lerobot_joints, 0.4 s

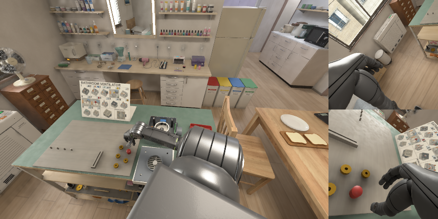R joints -4 34 -2 99 22 -58 19, 473 -363 96, -1 0 -100, 99 -15 0, 37, tips 13 15 105, 20 64 105, 6 64 105, -8 34 55, -18 33 50. L joints -57 73 75 129 79 -75 23, 384 415 420, 0 0 -100, -100 0 0, 81, tips 13 10 103, 18 -89 104, 3 -90 105, -11 -90 102, -24 -88 86. Torso joints 880. Base. Head -62 42. Camera 91 -73 757, 34 -66 -67, -89 -46 0
{"right_j1.pos": -3.5, "right_j2.pos": 34.0, "right_j3.pos": -2.3, "right_j4.pos": 99.2, "right_j5.pos": 22.4, "right_j6.pos": -57.6, "right_j7.pos": 18.8, "right_grip.pos": 46, "right_thumb_x.pos": 12.6, "right_thumb_y.pos": 14.5, "right_thumb_z.pos": 104.7, "right_index_x.pos": 19.7, "right_index_y.pos": 64.3, "right_index_z.pos": 105.1, "right_middle_x.pos": 5.8, "right_middle_y.pos": 64.0, "right_middle_z.pos": 105.2, "right_ring_x.pos": -8.5, "right_ring_y.pos": 34.1, "right_ring_z.pos": 55.4, "right_little_x.pos": -18.0, "right_little_y.pos": 32.7, "right_little_z.pos": 49.9, "left_j1.pos": -56.5, "left_j2.pos": 73.3, "left_j3.pos": 75.1, "left_j4.pos": 128.7, "left_j5.pos": 79.2, "left_j6.pos": -75.2, "left_j7.pos": 23.3, "left_grip.pos": 100, "left_thumb_x.pos": 12.6, "left_thumb_y.pos": 10.4, "left_thumb_z.pos": 103.3, "left_index_x.pos": 17.7, "left_index_y.pos": -89.0, "left_index_z.pos": 104.2, "left_middle_x.pos": 3.3, "left_middle_y.pos": -89.5, "left_middle_z.pos": 105.2, "left_ring_x.pos": -10.6, "left_ring_y.pos": -90.1, "left_ring_z.pos": 102.1, "left_little_x.pos": -23.7, "left_little_y.pos": -87.9, "left_little_z.pos": 85.7, "t1.pos": 879.8, "forward.pos": 0.0, "left.pos": 0.0, "turn_left.pos": 0.0, "pan.pos": -62.4, "tilt.pos": 42.0}

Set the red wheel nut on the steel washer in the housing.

{"right_j1.pos": -0.3, "right_j2.pos": 30.1, "right_j3.pos": -6.6, "right_j4.pos": 94.3, "right_j5.pos": 18.9, "right_j6.pos": -54.6, "right_j7.pos": 18.1, "right_grip.pos": 46, "right_thumb_x.pos": 12.7, "right_thumb_y.pos": 14.3, "right_thumb_z.pos": 104.7, "right_index_x.pos": 19.7, "right_index_y.pos": 64.3, "right_index_z.pos": 105.1, "right_middle_x.pos": 5.8, "right_middle_y.pos": 64.2, "right_middle_z.pos": 105.2, "right_ring_x.pos": -8.5, "right_ring_y.pos": 34.1, "right_ring_z.pos": 54.7, "right_little_x.pos": -18.1, "right_little_y.pos": 33.1, "right_little_z.pos": 49.5, "left_j1.pos": -56.5, "left_j2.pos": 73.2, "left_j3.pos": 75.1, "left_j4.pos": 128.8, "left_j5.pos": 79.2, "left_j6.pos": -75.2, "left_j7.pos": 23.3, "left_grip.pos": 100, "left_thumb_x.pos": 12.6, "left_thumb_y.pos": 10.4, "left_thumb_z.pos": 103.3, "left_index_x.pos": 17.7, "left_index_y.pos": -89.0, "left_index_z.pos": 104.2, "left_middle_x.pos": 3.3, "left_middle_y.pos": -89.5, "left_middle_z.pos": 105.2, "left_ring_x.pos": -10.6, "left_ring_y.pos": -90.1, "left_ring_z.pos": 102.1, "left_little_x.pos": -23.7, "left_little_y.pos": -87.9, "left_little_z.pos": 85.7, "t1.pos": 879.8, "forward.pos": -0.1, "left.pos": 0.0, "turn_left.pos": 0.0, "pan.pos": -62.3, "tilt.pos": 41.9}
